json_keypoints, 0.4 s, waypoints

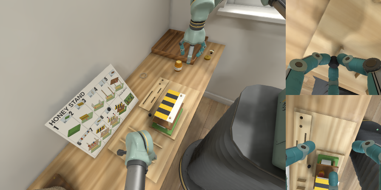R 465 -228 283, 0 0 -100, -96 28 0, 69, tips 0 -42 147, 37 22 146, -37 21 147. L 439 278 69, 0 0 -100, 87 -49 0, 13, tips 0 15 146, 12 -7 146, -13 -7 146. Base. Camera 328 350 728, 39 -46 -80, -84 -54 -10
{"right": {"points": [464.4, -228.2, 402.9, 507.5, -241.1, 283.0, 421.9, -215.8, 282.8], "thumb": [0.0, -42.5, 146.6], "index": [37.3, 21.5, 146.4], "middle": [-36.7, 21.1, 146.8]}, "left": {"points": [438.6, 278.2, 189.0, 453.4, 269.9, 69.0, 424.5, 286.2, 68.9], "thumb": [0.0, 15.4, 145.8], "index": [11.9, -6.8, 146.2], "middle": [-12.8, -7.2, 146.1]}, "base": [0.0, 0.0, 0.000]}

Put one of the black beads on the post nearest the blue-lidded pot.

{"right": {"points": [464.6, -229.1, 402.6, 508.0, -241.9, 282.7, 421.8, -216.4, 282.5], "thumb": [0.0, -42.8, 146.6], "index": [37.6, 21.8, 146.5], "middle": [-37.4, 21.3, 146.5]}, "left": {"points": [420.5, 154.6, 306.4, 429.7, 149.8, 186.5, 412.1, 159.3, 186.4], "thumb": [0.0, 5.8, 141.3], "index": [-1.0, 0.4, 139.2], "middle": [0.4, 0.2, 138.8]}}
